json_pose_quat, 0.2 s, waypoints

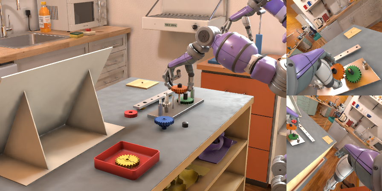R 353 38 215, 0 0 -100, 100 0 0, 96, tips 15 -12 123, 21 106 124, 4 106 125, -13 107 122. L 517 388 86, 1 0 -100, -99 15 -1, 56, tips 15 -10 125, 24 -81 125, 6 -81 125, -11 -43 56. Base. Camera 208 1703 489, 31 -90 -31, -95 -32 -1
{"right": {"position": [0.353, 0.038, 0.215], "rotation": [0.000, 0.707, 0.707, 0.000], "gripper": 0.096, "thumb": [0.015, -0.012, 0.123], "index": [0.021, 0.106, 0.124], "middle": [0.004, 0.106, 0.125], "ring": [-0.013, 0.107, 0.122]}, "left": {"position": [0.517, 0.388, 0.086], "rotation": [0.005, -0.653, 0.758, -0.002], "gripper": 0.056, "thumb": [0.015, -0.010, 0.125], "index": [0.024, -0.081, 0.125], "middle": [0.006, -0.081, 0.125], "ring": [-0.011, -0.043, 0.056]}, "base": [0.000, 0.000, 0.000]}

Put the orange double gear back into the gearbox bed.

{"left": {"position": [0.516, 0.388, 0.085], "rotation": [0.006, -0.649, 0.761, 0.001], "gripper": 0.042, "thumb": [0.016, -0.025, 0.124], "index": [0.023, -0.074, 0.125], "middle": [0.006, -0.074, 0.124]}}
